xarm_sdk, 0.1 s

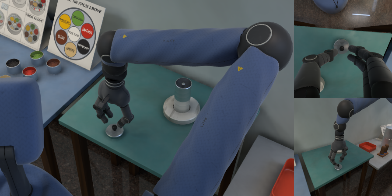R 567 161 67, 0 7 -100, -1 100 7, 29, tips 0 -26 177, 15 25 178, -15 25 178. Base. Camera -199 -440 1150, 60 37 -71, 53 -85 1
arm.set_servo_cartesian([567.3, 160.8, 66.9, 175.9, 0.1, -179.7])
arm.set_gripper_position(160)
arm.move_thumb(0.0, -26.3, 176.8)
arm.move_index(15.2, 24.9, 177.7)
arm.move_middle(-15.2, 25.0, 178.2)
base.move(0.0, 0.0, 0.0)

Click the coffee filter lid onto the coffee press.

arm.set_servo_cartesian([567.2, 158.8, 60.1, 175.9, 0.1, -179.7])
arm.set_gripper_position(127)
arm.move_thumb(0.0, -21.3, 176.8)
arm.move_index(15.2, 21.9, 177.8)
arm.move_middle(-15.2, 21.0, 178.2)
